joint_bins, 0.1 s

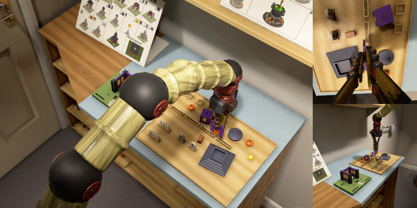R joints 27 35 24 67 0 53 88, 659 -320 112, 0 0 -100, 90 -43 0, 4. Torso joints 248. Base. Camera -185 -347 1305, 58 18 -80, 29 -96 0

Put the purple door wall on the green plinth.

122 125 129 131 128 128 134 0 128 128 128 128
